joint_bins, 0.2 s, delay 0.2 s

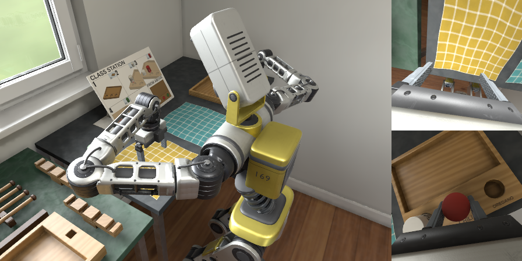R joints 116 114 -101 90 -95 71 -10, 315 -664 960, 52 -13 -85, -25 -97 0, 52. L joints 96 40 -77 126 -76 101 -93, 320 119 1005, 0 0 -100, 0 -100 0, 110. Torso joints 372. Base. Camera -200 670 1660, 42 -68 -60, -85 -53 0

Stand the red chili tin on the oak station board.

127 128 125 128 128 124 128 76 128 128 128 128 128 128 128 255 128 128 128 128
